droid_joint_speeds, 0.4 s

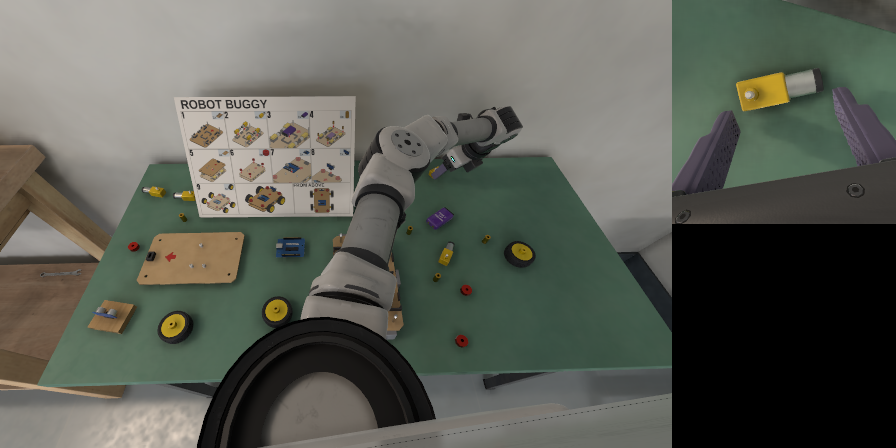R joints 18 90 109 49 101 76 85, 825 -416 32, 36 15 -92, 39 -92 0, 71. Torso joints 652. Base. Head -7 54. Camera 242 -9 634, 58 -7 -81, -13 -99 0

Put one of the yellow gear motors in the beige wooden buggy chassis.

[0.03, -0.06, 0.02, -0.09, 0.01, -0.05, 0.04, 0.35, 0.000, 0.000, 0.000, 0.000, 0.00, 0.00]
